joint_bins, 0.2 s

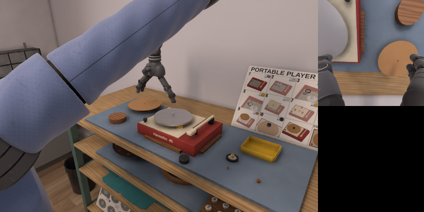R joints 119 14 -114 92 -70 27 78, 797 34 129, 1 3 -100, 2 100 3, 152, tips 0 -112 164, 15 110 164, -15 110 165. Torso joints 567. Base. Camera 29 -657 506, 69 61 -39, 65 -76 -3

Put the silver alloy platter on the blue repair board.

132 146 127 147 127 123 128 255 128 128 128 128 128 128 128 128 128 128 128 128 128
